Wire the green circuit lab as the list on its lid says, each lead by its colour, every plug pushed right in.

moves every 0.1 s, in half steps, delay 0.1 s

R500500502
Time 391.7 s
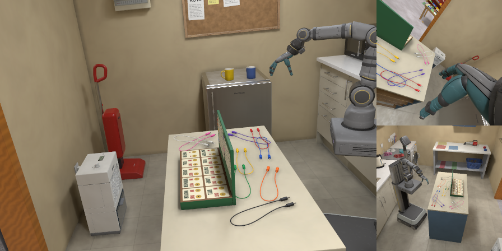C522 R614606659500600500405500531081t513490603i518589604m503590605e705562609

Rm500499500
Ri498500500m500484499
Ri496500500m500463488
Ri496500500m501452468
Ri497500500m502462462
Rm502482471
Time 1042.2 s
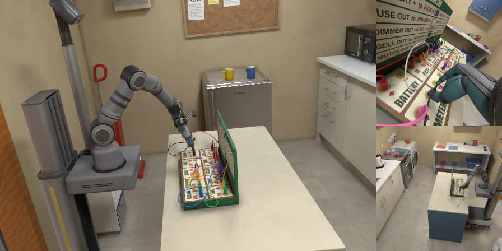C522 R494670598526597501506499400011t513523604i513557605m505537559e440575577

Rt500499500
Ri500499500
Rm500500501
Rm500500501
Rt500501500i504499500m499494503
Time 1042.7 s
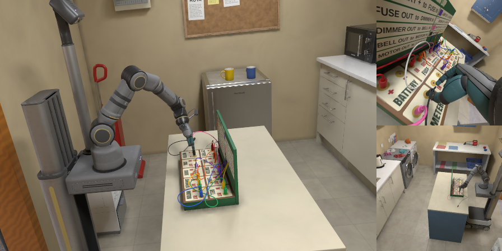C522 R494669598521598501507500400012t513523604i513557606m505537561e441576576

Ri505499500m499498507
Rm499506513
Rm500507514
Rm500509514
Rm500511513
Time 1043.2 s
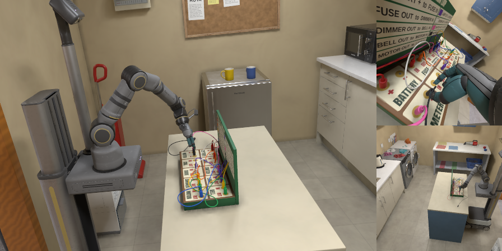C522 R494669598521598501507500400012t513523604i518556606m505540576e441576576

Rm499513512
Rm500512510
Rm499509508
Rm500506507
Rm500505506
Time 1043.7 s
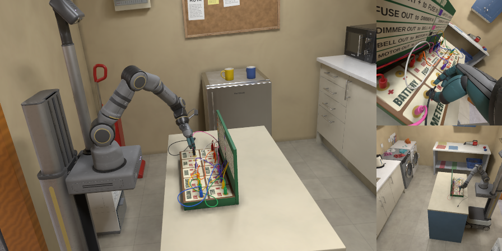C522 R494669598521598501507500400020t513523604i518556606m504555592e441576576

Rm500504506
Rm500505506
Rm500505505
Rm500506505
Rt501506500i500494500m500491503
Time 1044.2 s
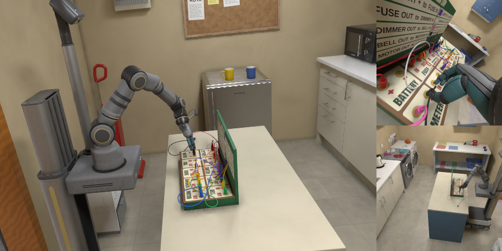C522 R494669598521598501507500400023t513523604i518556606m504563601e441576576

Rt501509500i500490500m499489503
Rt501509500m499489503
Rm500488501
hold
hold
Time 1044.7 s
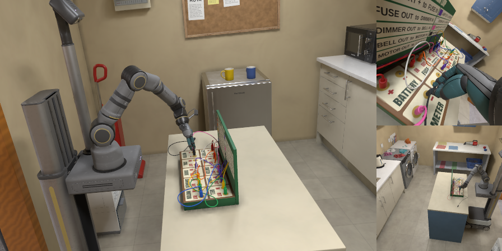C522 R494669598521598501507500400004t514532605i518547606m503550606e441576576

hold
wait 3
R500502498
R500506498
R500512498
R500514498
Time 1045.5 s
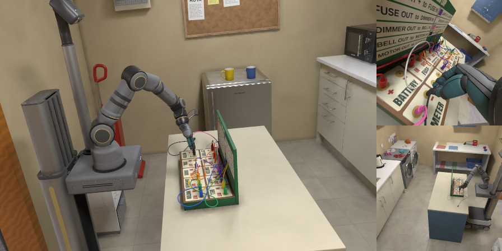C522 R494670598521598501507500400001t514533605i518546606m504545605e441576576

R500516498
R500516498
R502518498t499501500i500498499
R502518500t499502499i500497498
R502520500t499504499m500502501
